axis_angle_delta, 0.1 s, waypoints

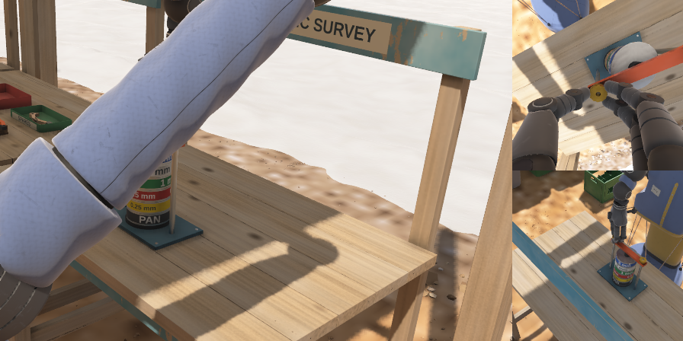R 657 56 260, 0 0 -100, 53 85 0, 21, tips 0 -24 176, 15 20 177, -15 19 178. Base. Camera -196 -837 652, 74 57 -36, 64 -76 9

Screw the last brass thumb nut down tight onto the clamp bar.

position: 0.1 -0.1 -0.1; rotation: 0.00 0.00 -1.00 13.7; gripper: 0.6; thumb: 0.0 1.0 -0.3; index: 0.0 -0.9 -0.3; middle: 0.0 -0.8 -0.2
base: 0.0 -0.1 0.0
